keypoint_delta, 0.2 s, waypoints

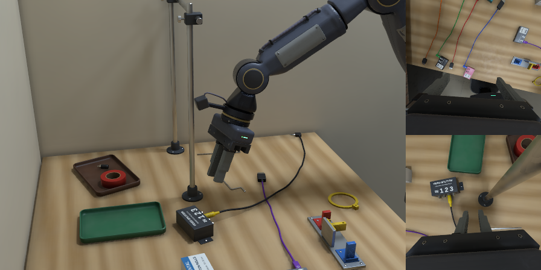R 26 546 1018, -32 93 -18, -40 4 91, 22. L 362 369 580, 0 100 0, -36 0 93, 110. Base. Camera 614, 0 41 91, 100 1 0

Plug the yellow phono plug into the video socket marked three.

R493499453517506507513505505 L500500500500500499500500499 B500500500
